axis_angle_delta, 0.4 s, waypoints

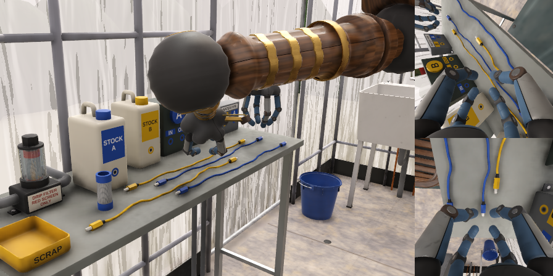R 651 -272 79, 0 1 -100, 73 -68 0, 43, tips 0 -32 179, 32 0 179, 0 31 178, -31 0 179. L 597 160 104, 42 -58 -70, -86 -2 -50, 43, tips 0 31 179, 31 0 178, 0 -31 178, -31 0 178. Base. Camera -87 1067 462, 57 -77 -29, -80 -60 2

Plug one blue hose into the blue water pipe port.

right position: 0.0 0.0 0.0; thumb: 0.0 0.0 0.0; index: 0.0 0.0 -0.1; middle: 0.0 0.0 0.0; ring: 0.0 0.0 0.0
left position: 3.2 -16.2 0.0; rotation: -0.54 -0.27 -0.80 21.2; gripper: 4.3; thumb: 0.0 0.1 -0.1; index: 0.0 0.0 0.0; middle: 0.0 0.1 0.0; ring: 0.0 0.0 0.0
base: 0.0 0.0 0.0
